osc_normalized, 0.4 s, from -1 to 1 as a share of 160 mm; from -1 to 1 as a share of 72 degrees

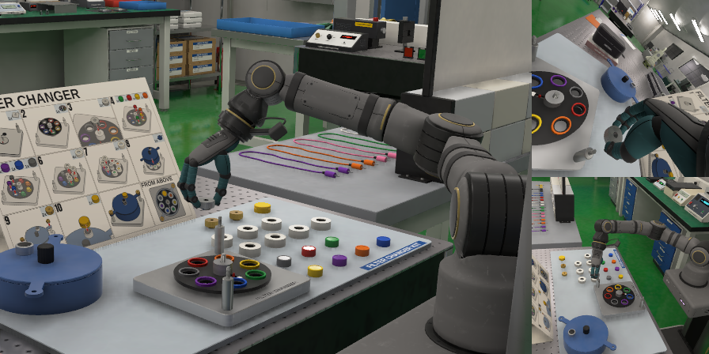R 574 -34 126, 1 -1 -100, 49 87 0, 21, tips 13 21 104, 20 56 105, 5 55 105. Base. Camera -357 995 537, 60 -76 -26, -78 -63 4

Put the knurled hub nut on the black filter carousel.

[-0.300, 0.210, -0.016, -0.003, 0.004, 0.217, 0.84, 0.000, 0.000, 0.000, 0.000, 0.000, 0.000, 0.000, 0.000, 0.000, 0.000, 0.000, 0.000]
